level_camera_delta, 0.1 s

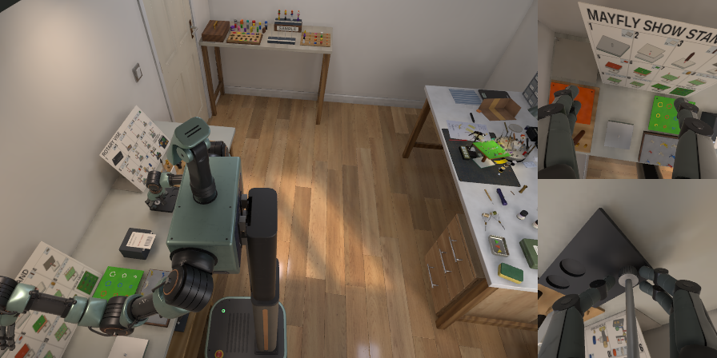R -576 1339 1020, -23 95 20, -70 -2 -71, 32, tips 0 -25 145, 12 24 146, -12 24 147. L -782 1060 338, -29 96 0, 1 0 100, 126, tips 0 75 145, 12 -74 147, -12 -74 147. Base. Camera 1384, 0 75 66, 100 0 0

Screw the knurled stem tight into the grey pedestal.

R499500501500449500499t500501500i500500500m500500500 L500500500500500500500 B500500500
